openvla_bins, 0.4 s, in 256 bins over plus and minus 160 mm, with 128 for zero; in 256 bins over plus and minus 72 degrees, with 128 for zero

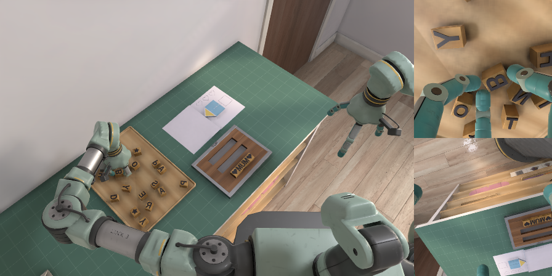R 414 -17 894, -1 54 84, -100 -2 0, 142, tips 0 -82 147, 71 41 147, -71 41 147. L -306 119 1129, -1 54 84, -97 21 -15, 26, tips 0 40 146, 10 -6 147, -10 -6 146. Base. Camera 1046, 1 -54 -84

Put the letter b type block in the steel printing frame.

128 128 128 128 128 128 255 128 128 128 128 128 128 128 128 128 128 128 128 128 128 128 10 128 123 128 126 130 128 130 129 128 128 128 128
